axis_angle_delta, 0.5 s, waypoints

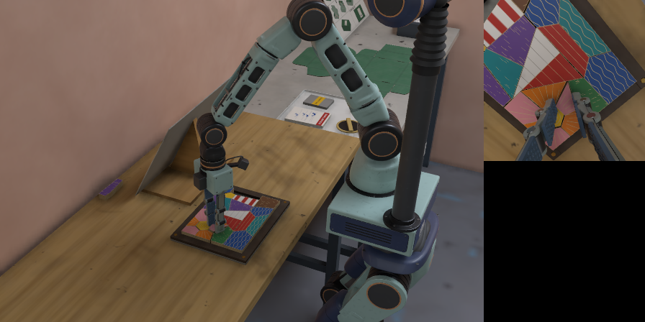R 381 237 46, 0 0 -100, -88 47 0, 28. Base. Camera -299 1390 1086, 39 -75 -54, -89 -46 -1

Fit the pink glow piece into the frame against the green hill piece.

position: 0.0 0.0 0.0; rotation: 0.20 -0.02 -0.98 0.1; gripper: 4.3
base: 0.0 0.0 0.0
